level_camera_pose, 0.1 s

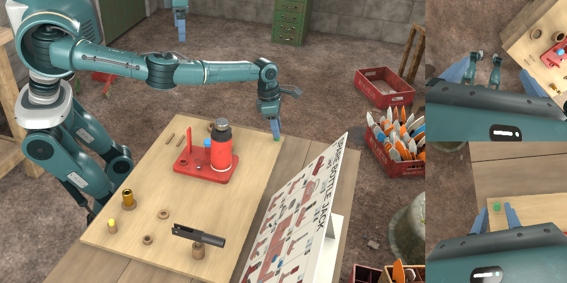R 202 778 1069, 25 97 -6, -21 0 -98, 36. L -104 542 1285, 0 100 0, 17 0 -99, 110. Base. Camera 828, 0 61 79, 100 0 0
R551695517525597494479500402036 L474635571500600500517500401110 B500500500

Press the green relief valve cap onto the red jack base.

R551697517525597494479500402036
